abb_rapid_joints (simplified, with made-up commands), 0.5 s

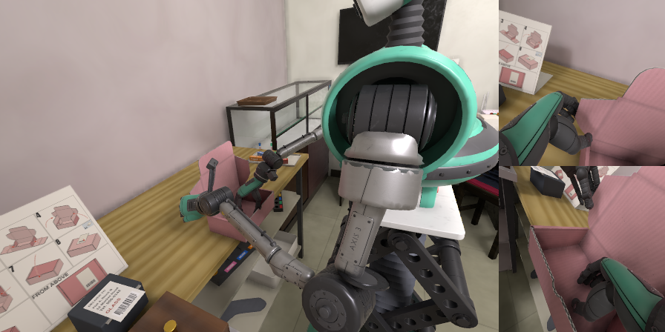R joints 47 39 -77 99 38 -43 34, 448 -27 17, -4 10 -99, 81 58 3, 32, tips 15 24 123, 21 67 124, 4 74 124, -13 75 122, -27 78 110. L joints 4 22 -13 111 22 -47 64, 528 133 131, 34 -69 -64, -89 -45 1, 34, tips 15 -23 124, 21 -71 125, 4 -71 125, -13 -72 122, -27 -74 109. Torso joints 332. Base. Camera 12 623 563, 49 -77 -41, -86 -49 -10
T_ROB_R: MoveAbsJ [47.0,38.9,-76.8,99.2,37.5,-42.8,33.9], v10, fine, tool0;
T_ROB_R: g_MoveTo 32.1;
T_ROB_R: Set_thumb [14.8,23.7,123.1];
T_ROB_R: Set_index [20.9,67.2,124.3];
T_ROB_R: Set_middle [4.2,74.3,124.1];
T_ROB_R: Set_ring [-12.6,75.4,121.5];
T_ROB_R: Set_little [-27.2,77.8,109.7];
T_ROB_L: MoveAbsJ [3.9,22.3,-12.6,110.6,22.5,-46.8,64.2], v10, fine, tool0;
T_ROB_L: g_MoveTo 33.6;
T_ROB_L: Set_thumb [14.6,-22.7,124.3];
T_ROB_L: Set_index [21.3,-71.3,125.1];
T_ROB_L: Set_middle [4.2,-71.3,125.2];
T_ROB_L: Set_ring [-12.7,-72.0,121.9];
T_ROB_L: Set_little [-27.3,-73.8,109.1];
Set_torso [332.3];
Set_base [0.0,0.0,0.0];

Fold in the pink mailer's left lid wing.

T_ROB_R: MoveAbsJ [46.0,38.7,-77.1,97.9,37.1,-41.3,34.0], v20, fine, tool0;
T_ROB_R: g_MoveTo 36.4;
T_ROB_R: Set_thumb [15.1,21.9,123.9];
T_ROB_R: Set_index [20.9,73.3,124.6];
T_ROB_R: Set_middle [4.2,73.6,124.8];
T_ROB_R: Set_little [-27.3,77.9,109.7];
T_ROB_L: MoveAbsJ [-5.1,21.5,-10.9,118.9,18.5,-46.0,66.3], v100, fine, tool0;
T_ROB_L: Set_thumb [14.5,-23.0,124.6];
T_ROB_L: Set_middle [4.2,-70.7,125.8];
T_ROB_L: Set_little [-27.4,-73.6,109.1];
